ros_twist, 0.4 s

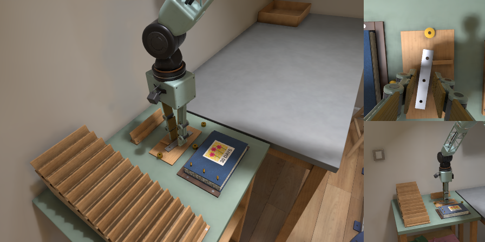R 941 78 37, -1 0 -100, 94 -34 -1, 31. Base. Camera 664 544 574, 36 -66 -66, -90 -42 -7

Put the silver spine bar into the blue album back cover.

twist: {linear: {x: 0.000, y: -0.001, z: -0.012}, angular: {x: 0.00, y: 0.00, z: 0.00}}
gripper: {position: 0.031}
cmd_vel: {linear: {x: 0.000, y: 0.000}, angular: {z: 0.000}}
